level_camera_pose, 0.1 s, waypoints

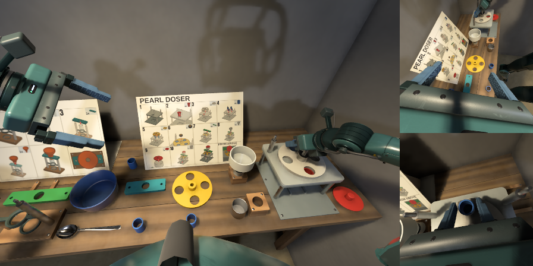R 352 429 419, -6 76 65, 100 0 9, 45. L -210 207 275, 66 67 34, 15 32 -93, 110. Base. Camera 578, 0 67 74, 100 0 0
R588607355494576565600500509045 L448552319566567534515532407110 B500500500

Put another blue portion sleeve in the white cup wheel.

R588604353493576565599500511045
